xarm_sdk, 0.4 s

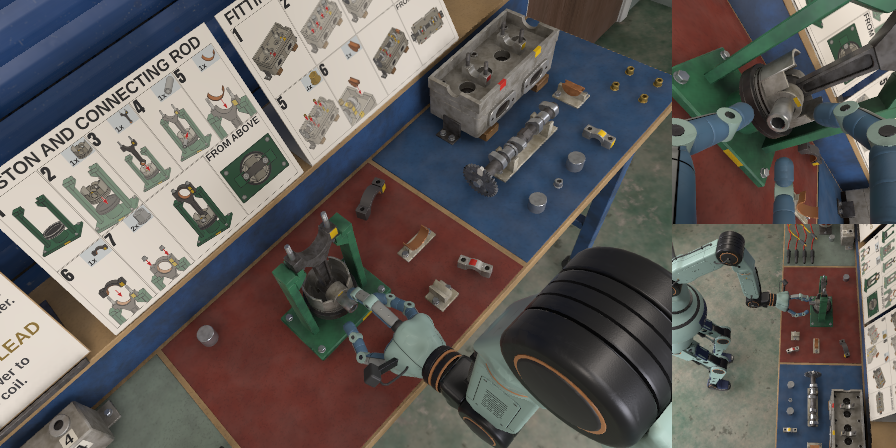R 579 -7 89, 98 2 -21, 12 -86 49, 56, tips 0 -36 147, 31 18 147, -31 18 146. Base. Camera 269 166 863, 49 -27 -83, -69 -71 -17
arm.set_servo_cartesian([578.5, -7.2, 89.3, 113.2, -57.5, 71.2])
arm.set_gripper_position(336)
arm.move_thumb(0.0, -36.2, 146.9)
arm.move_index(30.9, 17.9, 146.8)
arm.move_middle(-31.3, 18.1, 146.4)
base.move(0.0, 0.0, 0.0)

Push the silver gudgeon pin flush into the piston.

arm.set_servo_cartesian([578.9, -27.3, 101.6, 111.7, -57.7, 71.8])
arm.set_gripper_position(340)
arm.move_index(31.1, 18.0, 146.9)
arm.move_middle(-31.6, 18.7, 147.0)
